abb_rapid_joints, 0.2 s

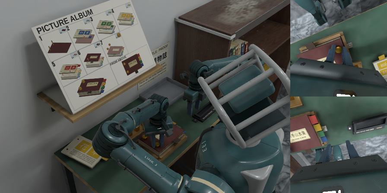R joints 111 73 -89 135 -71 100 -106, 297 -265 118, 0 0 -100, -17 -98 1, 46. L joints 115 8 -104 105 113 -75 47, 344 -37 76, -1 0 -100, 69 72 -1, 21. Torso joints 254. Base. Camera -75 708 970, 43 -67 -61, -84 -54 0
T_ROB_R: MoveAbsJ [110.8,73.2,-89.4,135.4,-70.8,100.3,-106.1], vmax, fine, tool0;
T_ROB_R: g_MoveTo 45.8;
T_ROB_L: MoveAbsJ [115.0,8.1,-104.1,104.9,112.8,-74.8,46.6], vmax, fine, tool0;
T_ROB_L: g_MoveTo 21.0;
Set_torso [254.3];
Set_base [0.0,0.0,0.0];

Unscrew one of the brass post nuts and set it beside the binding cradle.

T_ROB_R: MoveAbsJ [110.6,73.3,-89.5,135.5,-71.1,100.1,-106.2], vmax, fine, tool0;
T_ROB_L: MoveAbsJ [118.1,7.1,-107.2,104.9,115.2,-71.6,72.9], vmax, fine, tool0;
T_ROB_L: g_MoveTo 0.0;
Set_torso [255.9];
Set_base [-0.2,-0.2,0.0];
